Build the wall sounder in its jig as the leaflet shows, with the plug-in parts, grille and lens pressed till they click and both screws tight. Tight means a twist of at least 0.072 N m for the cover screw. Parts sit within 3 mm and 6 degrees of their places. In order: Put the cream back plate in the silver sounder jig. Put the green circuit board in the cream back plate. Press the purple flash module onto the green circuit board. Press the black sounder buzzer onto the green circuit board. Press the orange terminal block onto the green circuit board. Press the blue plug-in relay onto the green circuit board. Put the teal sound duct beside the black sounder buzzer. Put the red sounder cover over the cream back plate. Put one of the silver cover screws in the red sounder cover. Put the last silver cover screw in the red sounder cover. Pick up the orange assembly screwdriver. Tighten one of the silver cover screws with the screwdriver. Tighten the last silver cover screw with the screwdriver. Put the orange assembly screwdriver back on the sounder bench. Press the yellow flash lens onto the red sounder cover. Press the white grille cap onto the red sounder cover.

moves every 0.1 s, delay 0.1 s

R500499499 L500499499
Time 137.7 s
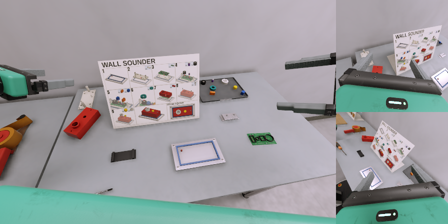C549 R572555312431549553540464584110e655600244 L417564331531550581593503463110e358613254 E505549

L491496499
L477491501
L465487502
L459484502
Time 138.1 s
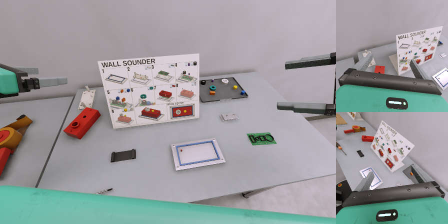C549 R572555312431549553540464584110e655599244 L411562331531550581593503462110e358614254 E505549

L464486502
L474489501
L486494500
L495497499
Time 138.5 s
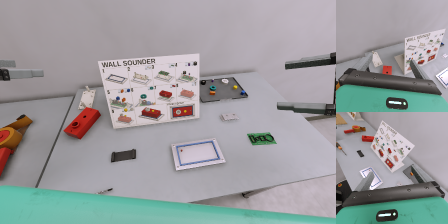C549 R572555312431549553540464584110e655599244 L398557332532550581593502462110e358613253 E505549

hold
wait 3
L500499498
L500498498
hold
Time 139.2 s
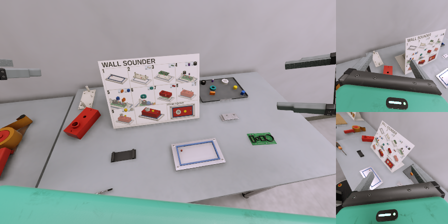C549 R572555312431549553540464584110e655599244 L397557332531550581593503462110e357612253 E505549

hold
hold
B498501504
B492504515
B484509531
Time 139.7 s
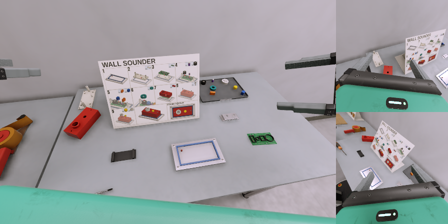C550 R572555312431549553540464584110e655599244 L397556332531550581593503462110e357612253 E505549

L498499496 B475513546
B469516557
B464518566
B461519572
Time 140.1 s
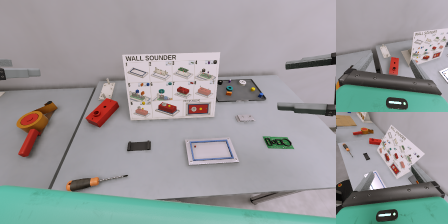C550 R572554312431549553540464584110e655599244 L397556332531550581593503463110e357612253 E505549

B460519574
B461518572
B464518568
B469516558
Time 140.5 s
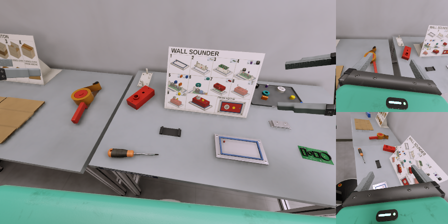C549 R572554312431549553540464585110e655599244 L397557332531550581593503462110e358612253 E505549

B476513546
B483508532
B491504516
hold
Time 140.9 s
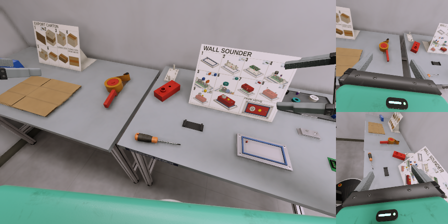C549 R572554313431549553540464584110e656599245 L398557333532549581593502462110e358612254 E505549

hold
hold
hold
hold
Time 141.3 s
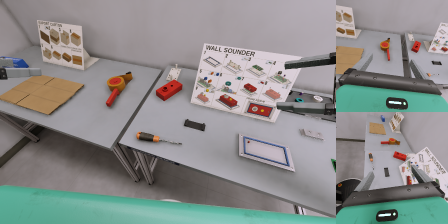C550 R572555313431549553540464585110e655599244 L397557332531550581593503462110e357612253 E505549

hold
hold
hold
E488498
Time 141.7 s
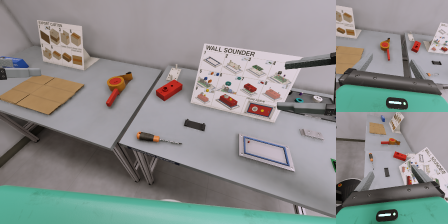C549 R572555312431549553540464584110e655599244 L397556332531550581593503462110e357612253 E505549

E462493
E428487
E399482
E384480
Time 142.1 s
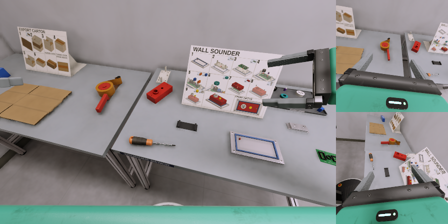C548 R561555320425549544529464589110e651600263 L385557318521550584597503474110e355613235 E498548

E389481
E412485
hold
hold
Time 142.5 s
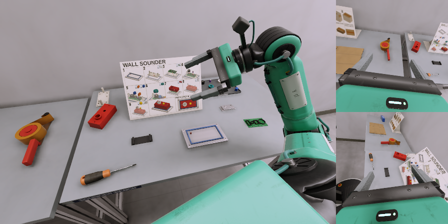C544 R512557335413549506486464592110e619602325 L356559255481550585598503520110e366615167 E471543

hold
hold
hold
hold
hold
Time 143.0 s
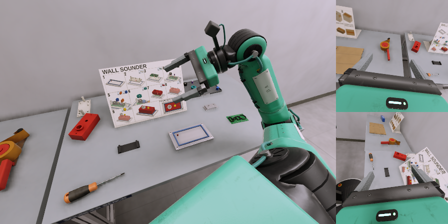C543 R503558336413549499479464591110e610602334 L354559243474550583596503528110e371615156 E466543

R490493504500502500460
R477487509499504499460
R465487514499506498460
R457492517498507498460e462481533
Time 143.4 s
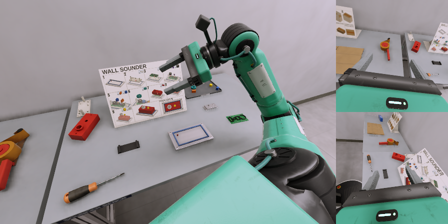C543 R496554338413550501482465592070e608596338 L353559243474550583596503528110e371615156 E466543

R452495519498508499468e447493534
R449497519498509499500
R448498520498509498500
R449499520498510498500
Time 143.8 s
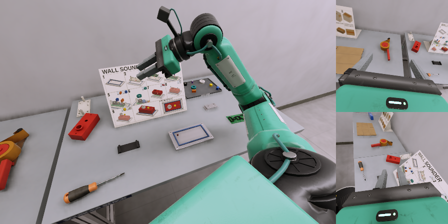C543 R476553347415552510491469595030e589590351 L354559243474550583596503528110e371615156 E466543

R449499520498510499500
R449499520498510499500
R449500521497511498500
R449500521497511499500
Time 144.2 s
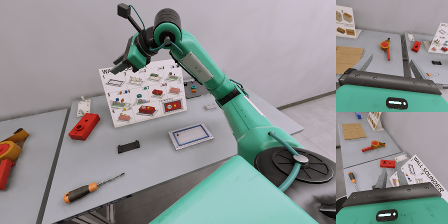C543 R454553355419555519504473596030e566588359 L354559242474550583596503528110e371615156 E466543

R448499521497511499500
R449499521497511499500
R450499521497511499500
R450500521497512499500
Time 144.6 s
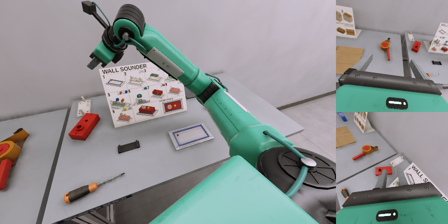C543 R432553364424559528518478596030e545583360 L354559242474550583596503528110e372615156 E466543

R450499521497512499500
R449499520497511500500
R449499520497511500500
R450500521497512500500
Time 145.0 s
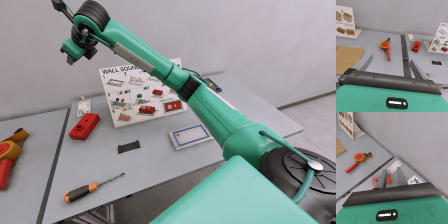C543 R410553373430562536532482593030e524577358 L354559242474550583596503528110e372615156 E466543

R451504521497512500500
R452510520497511501500
R456520519497511501500
R461528517497511501500
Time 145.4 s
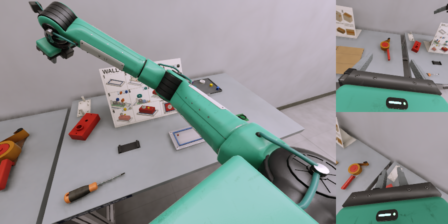C543 R389557381437564543547487587030e505570351 L354559242474550583596503528110e372615156 E466543

R470539513496511501500
R479547509496511501500
R489554506497510501500
R496556503497510501500e496520494
